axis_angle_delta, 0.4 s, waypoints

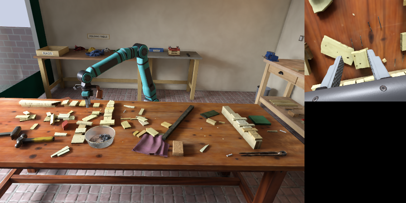R 572 -490 863, 0 1 -100, -100 -8 0, 47. Base. Camera 1886 -17 1543, -90 1 -44, 0 100 4

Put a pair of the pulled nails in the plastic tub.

position: -0.5 -1.1 -5.5; rotation: -0.33 0.27 -0.91 0.9; gripper: 4.1
base: 0.0 0.0 0.0
